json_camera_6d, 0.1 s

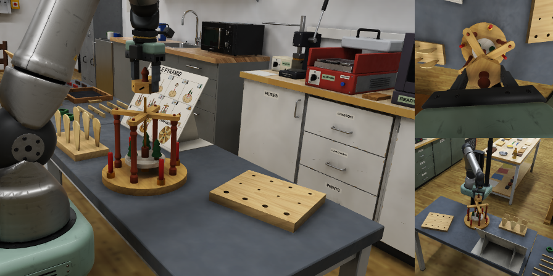R -176 -149 1102, -4 95 32, 79 23 -57, 68. Base. Camera 494, 5 -95 -31
{"arm": {"position": [-0.176, -0.149, 1.102], "rotation": [0.608, -0.228, 0.761, 0.793, 0.228, -0.565], "gripper": 0.068}, "base": [0.000, 0.000, 0.000]}

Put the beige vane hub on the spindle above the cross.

{"arm": {"position": [-0.175, -0.141, 1.104], "rotation": [0.606, -0.224, 0.763, 0.794, 0.234, -0.561], "gripper": 0.058}, "base": [0.000, 0.000, 0.000]}
